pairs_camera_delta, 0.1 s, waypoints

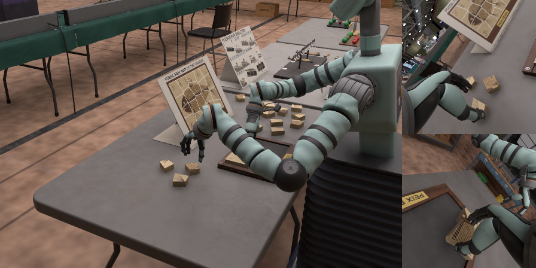R 185 40 1539, -2 90 44, -42 39 -82, 46, tips 11 10 104, 19 69 105, 4 68 105. L -24 71 1385, -3 90 44, 68 34 -65, 51, tips 13 -7 105, 18 -71 106, 3 -70 105. Base. Camera 771, 2 -90 -44

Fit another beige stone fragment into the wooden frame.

R: position x=-1 y=+8 z=-10 rotation rx=-0.6 ry=-2.8 rz=-1.2 grip=-15 thumb thumb_x=+3 thumb_y=+18 thumb_z=-2 index index_x=-1 index_y=-12 index_z=-1 middle middle_x=-1 middle_y=-6 middle_z=-1 | L: position x=+0 y=-1 z=+1 rotation rx=+0.0 ry=-0.8 rz=-0.5 grip=+1 thumb thumb_x=+0 thumb_y=+1 thumb_z=+0 index index_x=+0 index_y=+0 index_z=+0 middle middle_x=+0 middle_y=+0 middle_z=+0 | base forward=+0 left=+0 turn_left=+0.0
